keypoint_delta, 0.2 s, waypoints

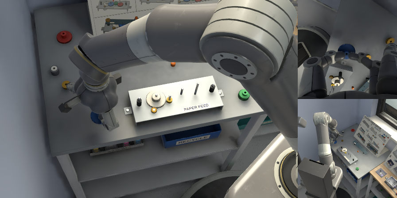R -99 945 479, -3 100 4, -55 -5 83, 7, tips 0 -18 158, 30 114 166, 0 12 160, -30 114 166. Base. Camera 1004, 3 87 49, 100 -4 0

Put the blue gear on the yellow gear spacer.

R523463507496500505504501493t500504498i500499501m500495498r500499501 B500500500
